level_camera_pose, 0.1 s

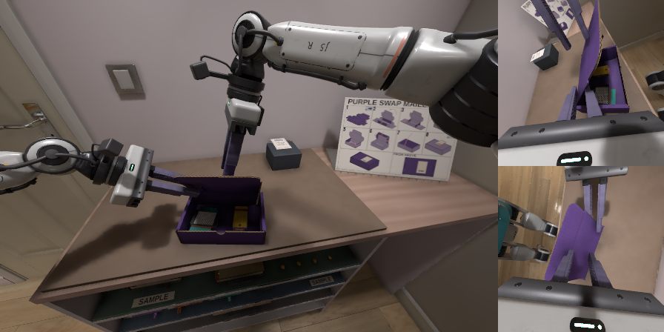R -52 242 319, -24 96 -10, -19 6 98, 37. L -148 314 330, 73 60 32, 17 30 -94, 19. Base. Camera 435, 0 59 81, 100 0 0
R487561330476596490481506598037 L463578332573560532517530406019 B500500500

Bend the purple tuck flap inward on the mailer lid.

R487561330476596490481505598037 L463578333574559533518529406027
